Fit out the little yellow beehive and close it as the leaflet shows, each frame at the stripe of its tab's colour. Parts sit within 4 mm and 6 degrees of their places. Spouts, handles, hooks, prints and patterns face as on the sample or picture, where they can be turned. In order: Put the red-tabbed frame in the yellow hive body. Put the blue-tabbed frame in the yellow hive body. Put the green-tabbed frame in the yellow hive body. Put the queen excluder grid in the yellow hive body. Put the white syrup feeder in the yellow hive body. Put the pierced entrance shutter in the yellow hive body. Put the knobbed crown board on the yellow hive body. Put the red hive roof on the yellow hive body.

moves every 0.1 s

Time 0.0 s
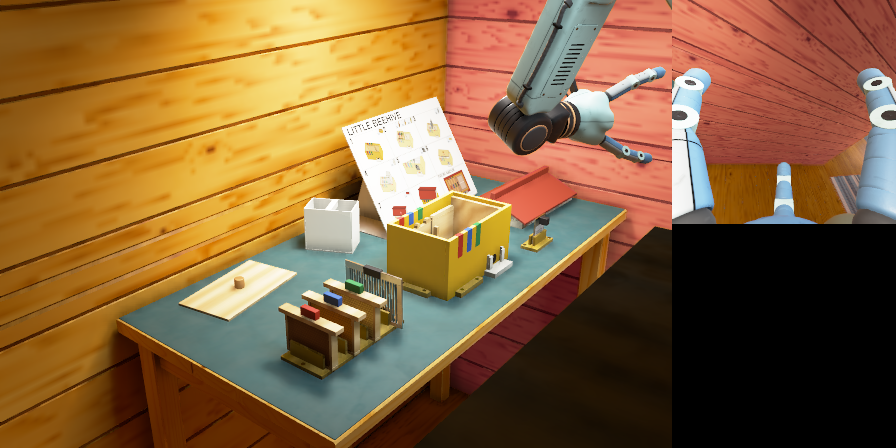C523 R625577542588507547547495412142t500418647i571541647m429541647e598498480

hold
B500499500
B502495500
B504491500
B505486500
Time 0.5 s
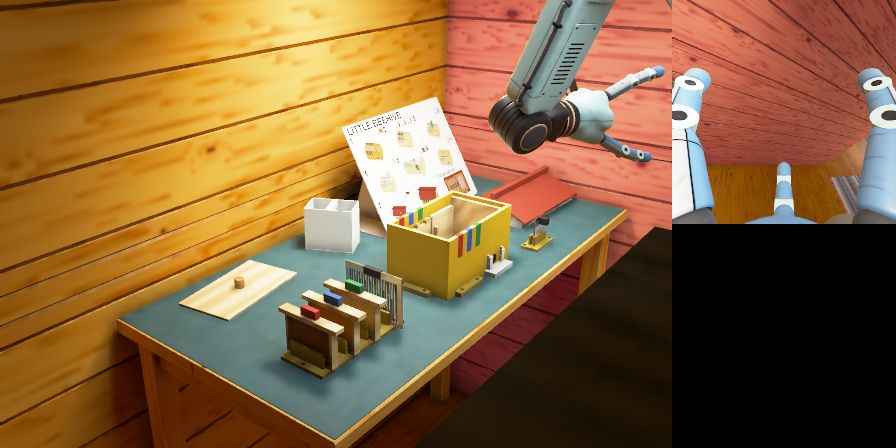C523 R626577544588507547547495412142t500418647i571541647m429541647e598498482

B507481500
B508477500
B510474500
B511471500
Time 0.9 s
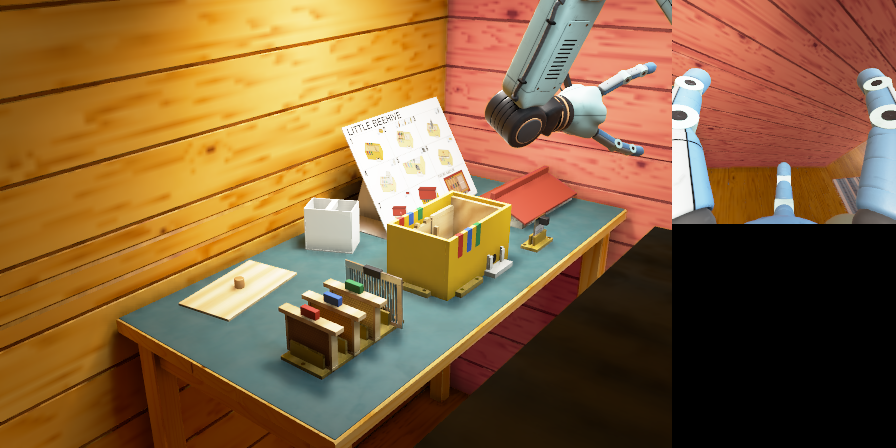C523 R626577554588507547547495412142t500418647i571541647m429541647e599498492

B512468500
B512466499
B513464499
B514463500
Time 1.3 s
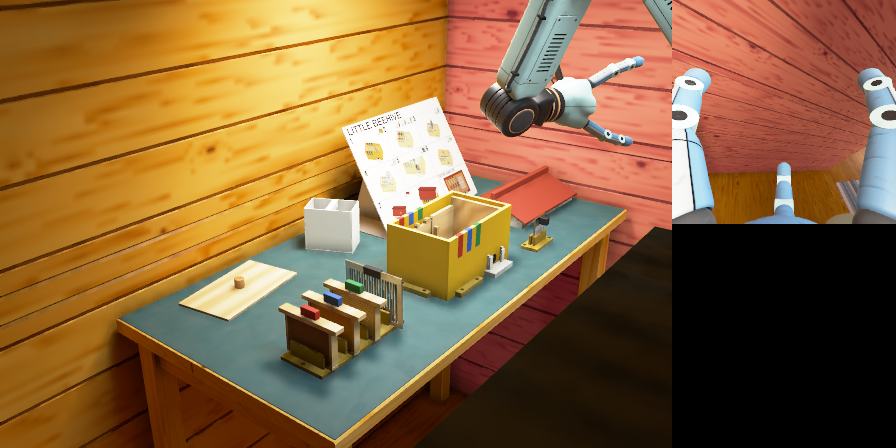C523 R628577570588507546547495412142t500418647i571541647m429541647e600498508

B514462500
B514462500
B513463500
B513465500
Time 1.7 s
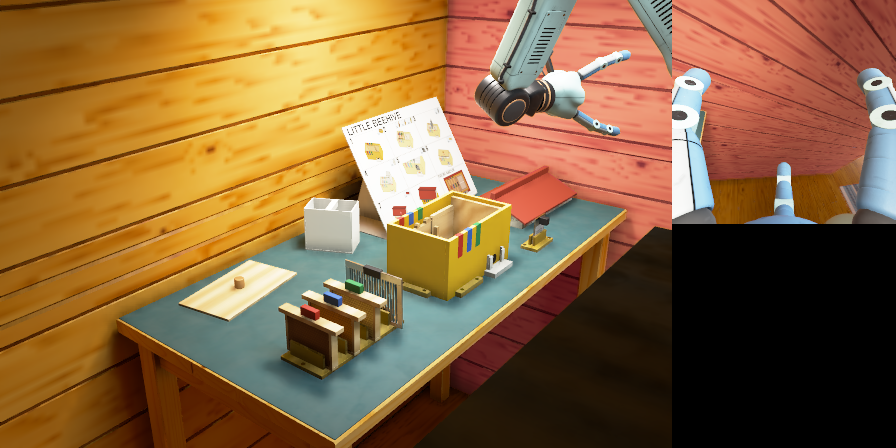C523 R629577588588507546547495412142t500418647i571541647m429541647e602498526

B513466500
B512468500
B510472500
B509475499
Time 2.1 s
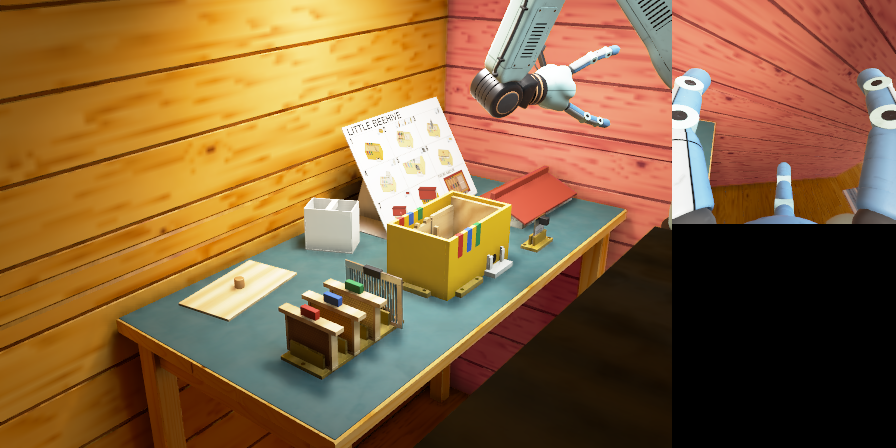C523 R630577603588507546547495412142t500418647i571541647m429541647e602498540

B508479499
B506483500
B505487500
B503491500
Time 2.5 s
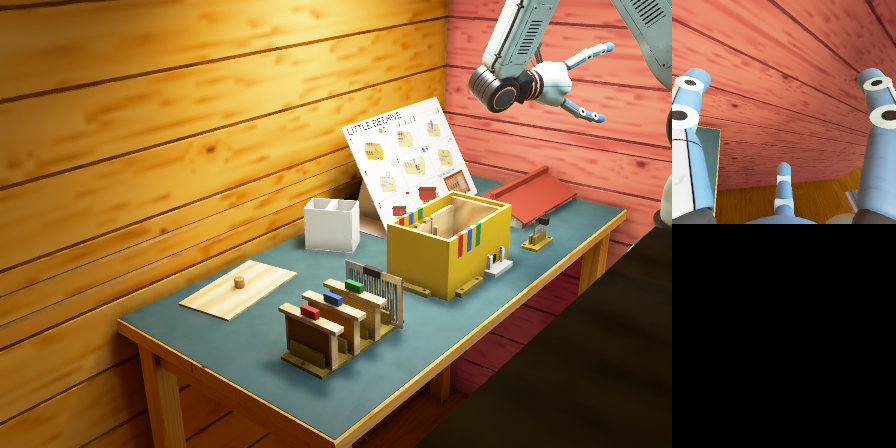C523 R630577611588507546547495412142t500418647i571541647m429541647e603498549

hold
hold
hold
hold
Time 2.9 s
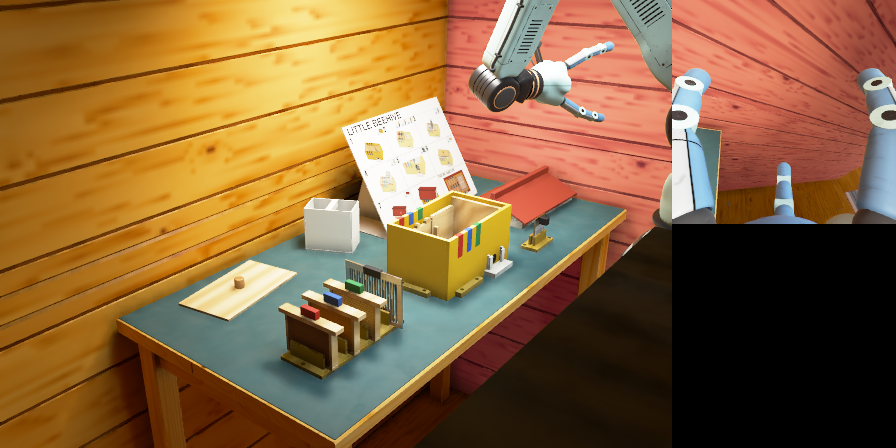C523 R631577611588507546547495412142t500418647i571541647m429541647e603498550

hold
R498505497500501503500t500503500i497498500m503498500
R495510492500503507500t500512500i490494500m510494500
R490516486501506511500i490494500m510494500
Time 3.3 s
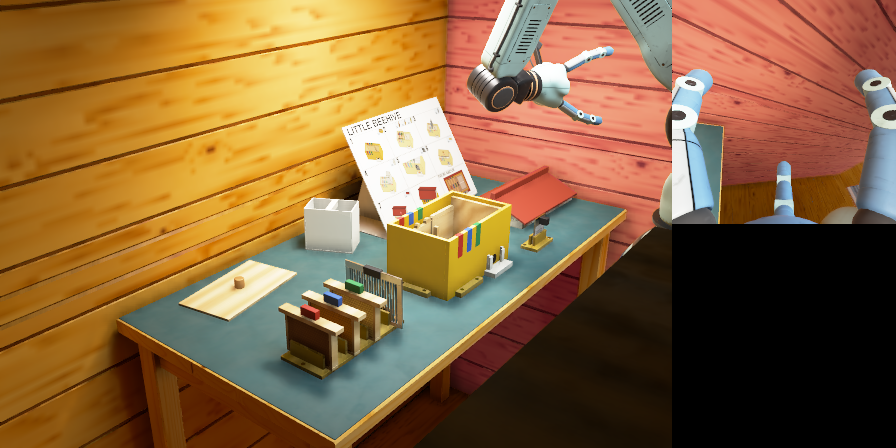C523 R629579610589511545545497411139t500422647i567538647m433538647e603498549

R485522481501508514500t500510499i491495499m509495499
R482525478501509516500t500507499i491495499m509495499
R480526476501510517500t500506500i490495500m510495500
R478526476500510518500t500506500i489494500m511494500
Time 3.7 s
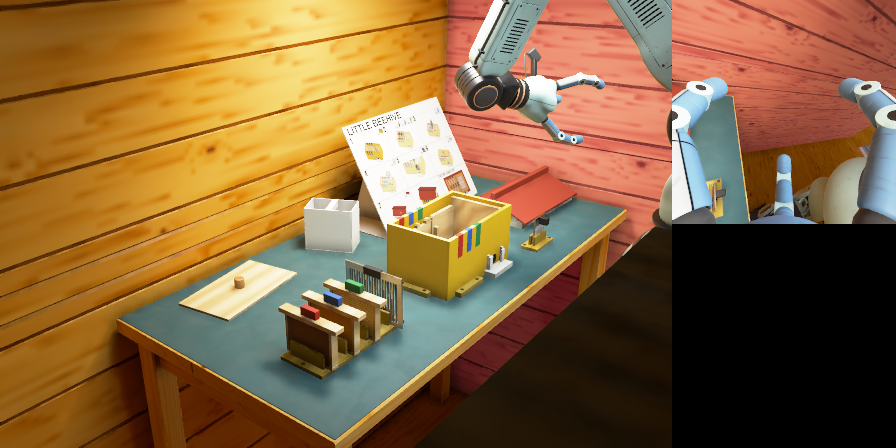C523 R622590600589530534533508406112t500434646i555532646m445532646e600498547

R476525475500510517500t500506500i489494500m511494500
R474525474501511517500t500507500i490494500m510494500
R472525473501511517500t500508500i490494500m510494500
R470524472500512517500t500508500i490494500m510494500
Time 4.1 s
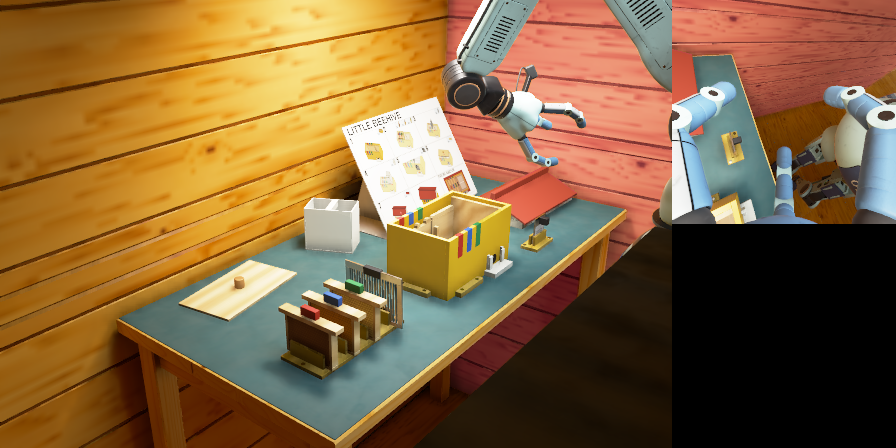C523 R610602589583552521515516402088t500442646i543525647m457525647e597499544

R468523472499512516500t500509500i490494500m510494500
R467522471499512515500t500509500i490494500m510494500
R465521470499513515500t500511500i496497500m504497500
R463519470499514515500t500512500i496497500m504497500
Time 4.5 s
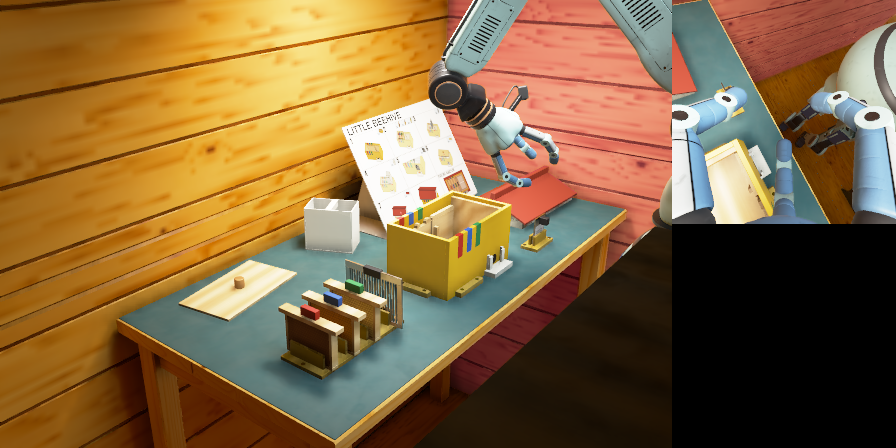C523 R595612576572569507493517402064t500454646i532518647m468518647e594500542

R462518469499514515500t500512500i497498500m503498500
R462517469499514515500t500501500i496498499m504498499
R461516469499514514500t500508498i485492496m515492496
R459514468498515513500t500503499i497499499m503499499
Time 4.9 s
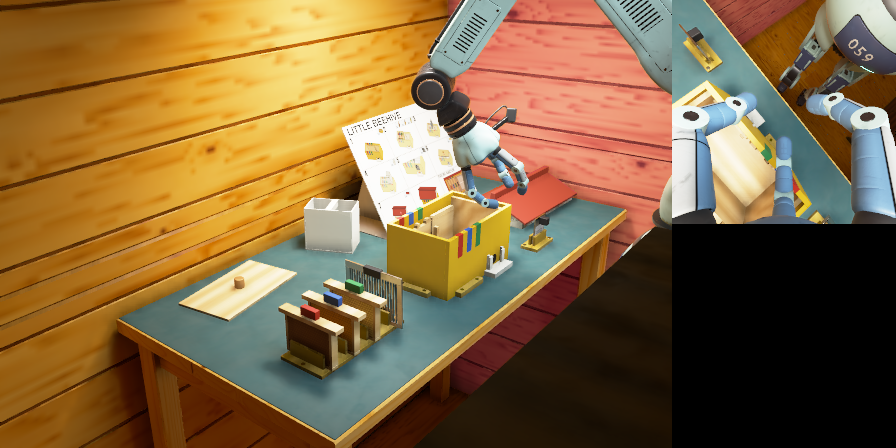C523 R578620562556583493470513405051t500462646i527515646m473515646e591501539

R459513468497515513500t500511498i490495497m510495497
R459511468497516513500t500501501i506504502m494504502
R458510468497516512500i506503502m494503502
R458509468497516511500
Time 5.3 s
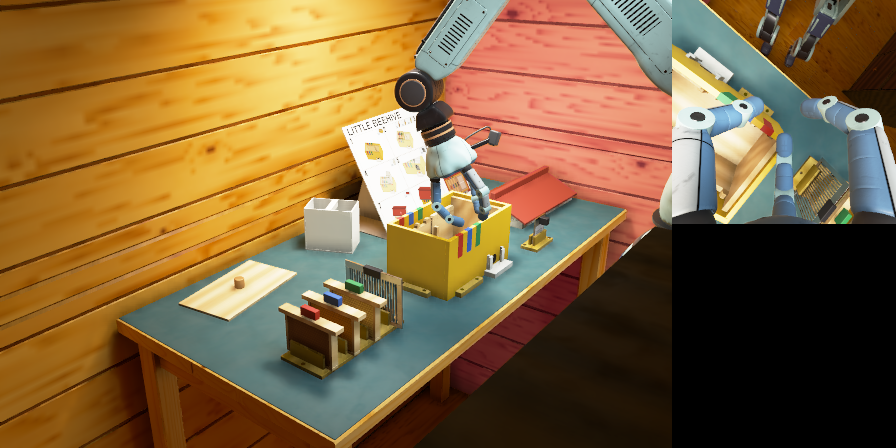C523 R559625548537591480448502415044t500468646i525515646m475515646e587503536

R458508469496516510500
R458507469496517510500
R459505470496517510500
R461504471495517508500
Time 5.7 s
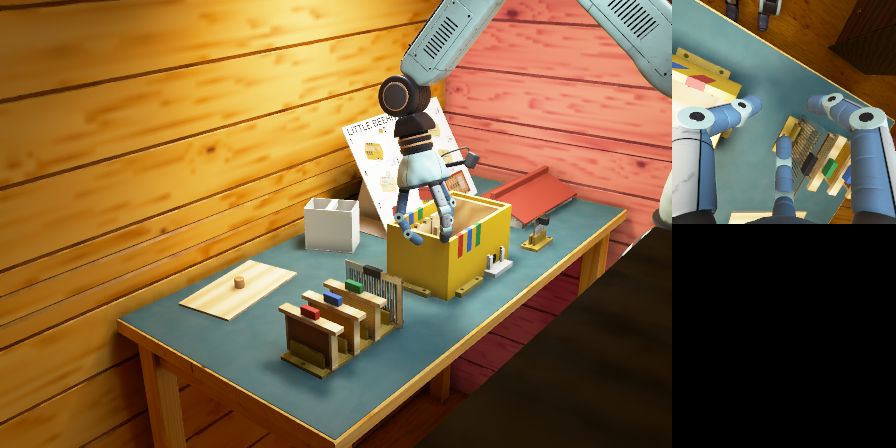C523 R540628534518593469429490430049t500467646i528516647m472516647e583505533

R461504471495517507500
R461504471495518507500
R462503472494518507500
R464502474494517506500
